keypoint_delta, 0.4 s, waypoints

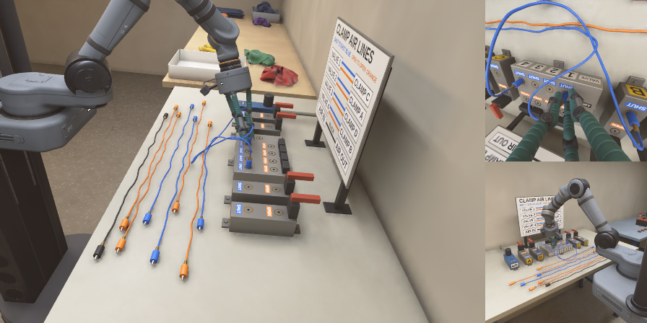R 56 468 866, 31 91 -29, -70 42 58, 18. Base. Camera 1362, 5 54 84, 100 -10 0

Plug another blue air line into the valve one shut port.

R499499501507495492493504503 B500500500
